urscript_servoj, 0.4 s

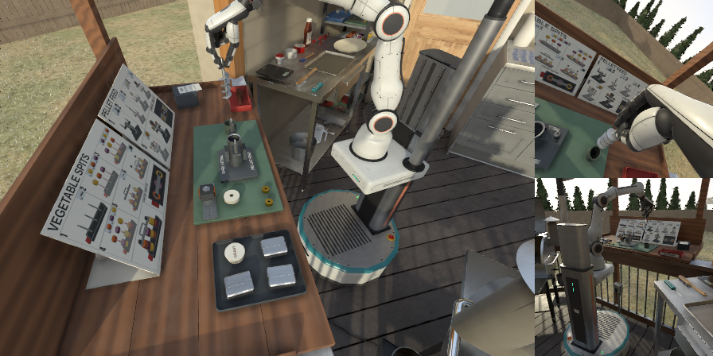R joints 26 7 73 -15 71 -25, 636 -241 1287, 6 -1 -100, 93 -36 6, 0, tips 22 58 176, 34 79 179, 9 73 177, -15 61 80, -31 59 73. Torso joints 492. Base. Camera 819 695 1649, -25 -66 -71, -94 35 0
servoj([0.4550, 0.1148, 1.2799, -0.2672, 1.2307, -0.4324])
rq_move(255)
set_thumb([0.022, 0.058, 0.176])
set_index([0.034, 0.079, 0.179])
set_middle([0.009, 0.073, 0.177])
set_ring([-0.015, 0.061, 0.080])
set_little([-0.031, 0.059, 0.073])
set_torso([0.492])
set_base([0.000, 0.000, 0.0000])

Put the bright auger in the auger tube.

servoj([0.2548, 0.0792, 1.2617, -0.4356, 1.3025, -0.2368])
set_thumb([0.023, 0.067, 0.172])
set_index([0.032, 0.070, 0.176])
set_middle([0.009, 0.071, 0.176])
set_little([-0.030, 0.059, 0.072])
set_base([0.000, 0.000, -0.0002])
